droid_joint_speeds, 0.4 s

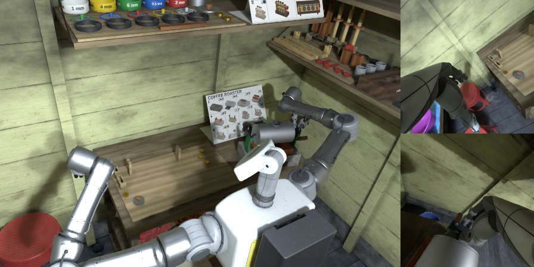R joints 84 93 -90 90 77 -96 121, 554 -692 222, 4 7 -100, -30 -95 -7, 12, tips 16 35 134, 26 62 136, 6 64 135, -11 47 60. L joints 10 85 26 129 84 -92 39, 483 469 322, 0 0 -100, -100 0 0, 104, tips 9 10 133, 25 -112 135, 7 -113 135, -11 -113 131. Torso joints 653. Base. Camera -462 582 1202, 69 -43 -58, -49 -87 7

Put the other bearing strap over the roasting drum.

[-0.04, 0.01, 0.02, -0.03, 0.08, 0.09, -0.04, 1.00, 0.000, 0.000, 0.000, 0.000, 0.000, 0.000, 0.000, 0.000, 0.000, 0.000, 0.000, 0.000, 0.00, 0.00, 0.00, 0.00, 0.00, 0.00, 0.00, 0.00, 0.000, 0.000, 0.000, 0.000, 0.000, 0.000, 0.000, 0.000, 0.000, 0.000, 0.000, 0.000, 0.000, 0.000, 0.000, 0.000]
